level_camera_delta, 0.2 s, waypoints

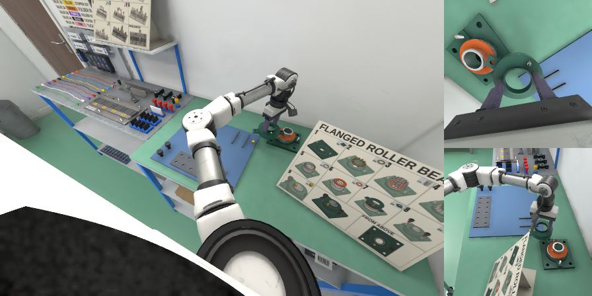R 230 475 535, 0 100 0, -77 0 -64, 60. Base. Head 26 50. Camera 1438, 0 77 64, 100 0 0

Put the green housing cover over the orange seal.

R544493507501519500491 B500500500 E499500
